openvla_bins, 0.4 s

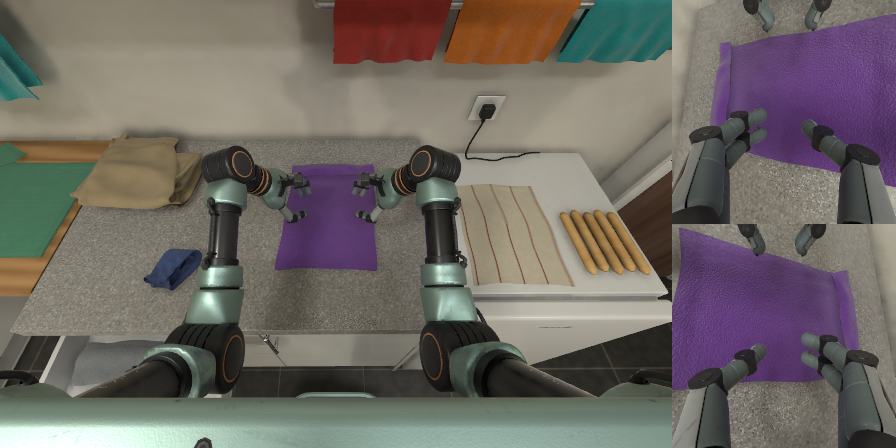R 60 -54 748, -52 21 83, -1 -97 24, 38, tips 0 -28 145, 12 27 146, -12 27 147. L -81 -55 746, 49 20 85, 0 97 -23, 38, tips 0 28 145, 12 -27 147, -12 -27 147. Base. Head 0 56. Camera 829, 0 -56 -83

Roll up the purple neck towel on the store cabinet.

128 127 130 128 128 128 77 128 128 128 128 128 128 128 128 128 128 127 130 128 128 128 77 128 128 128 128 128 128 128 128 128 115 130 128 128 128
